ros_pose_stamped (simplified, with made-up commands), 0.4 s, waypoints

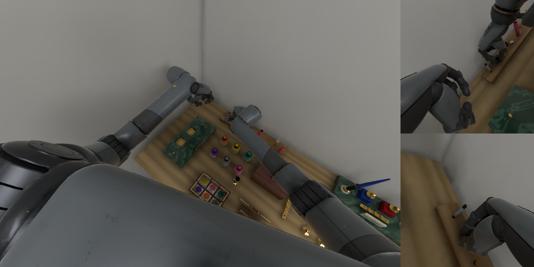R 628 7 34, 1 0 -100, 96 28 1, 2, tips 17 36 123, 24 54 124, 6 56 125, -13 40 66. L 603 186 131, 0 0 -100, -78 63 0, 2, tips 17 -33 108, 25 -60 109, 6 -44 75, -13 -40 67. Base. Head 20 60. Camera 113 23 729, 47 17 -87, 34 -94 0
right_pose: {position: {x: 0.6276, y: 0.0065, z: 0.0341}, orientation: {x: 0.599, y: 0.801, z: 0.001, w: 0.004}}
right_gripper: {position: 0.0025}
right_thumb: {thumb_x: 0.0170, thumb_y: 0.0360, thumb_z: 0.1232}
right_index: {index_x: 0.0241, index_y: 0.0537, index_z: 0.1242}
right_middle: {middle_x: 0.0056, middle_y: 0.0564, middle_z: 0.1250}
right_ring: {ring_x: -0.0131, ring_y: 0.0402, ring_z: 0.0655}
left_pose: {position: {x: 0.6031, y: 0.1865, z: 0.1308}, orientation: {x: 0.430, y: -0.903, z: -0.001, w: 0.000}}
left_gripper: {position: 0.0025}
left_thumb: {thumb_x: 0.0174, thumb_y: -0.0329, thumb_z: 0.1077}
left_index: {index_x: 0.0251, index_y: -0.0600, index_z: 0.1087}
left_middle: {middle_x: 0.0056, middle_y: -0.0437, middle_z: 0.0749}
left_ring: {ring_x: -0.0131, ring_y: -0.0401, ring_z: 0.0668}
base: {forward: 0.0000, left: 0.0000, turn_left: 0.000}
head: {pan: 0.349, tilt: 1.048}

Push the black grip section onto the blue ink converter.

right_pose: {position: {x: 0.6268, y: 0.0062, z: 0.0349}, orientation: {x: 0.600, y: 0.800, z: 0.001, w: 0.004}}
right_gripper: {position: 0.0000}
right_thumb: {thumb_x: 0.0179, thumb_y: 0.0440, thumb_z: 0.1209}
right_index: {index_x: 0.0241, index_y: 0.0501, index_z: 0.1234}
right_middle: {middle_x: 0.0056, middle_y: 0.0494, middle_z: 0.1220}
right_ring: {ring_x: -0.0132, ring_y: 0.0402, ring_z: 0.0612}
left_pose: {position: {x: 0.6030, y: 0.1865, z: 0.1309}, orientation: {x: 0.430, y: -0.903, z: -0.001, w: 0.000}}
left_thumb: {thumb_x: 0.0167, thumb_y: -0.0329, thumb_z: 0.1073}
left_index: {index_x: 0.0249, index_y: -0.0601, index_z: 0.1088}
left_middle: {middle_x: 0.0056, middle_y: -0.0437, middle_z: 0.0757}
left_ring: {ring_x: -0.0131, ring_y: -0.0402, ring_z: 0.0663}
head: {pan: 0.347, tilt: 1.046}
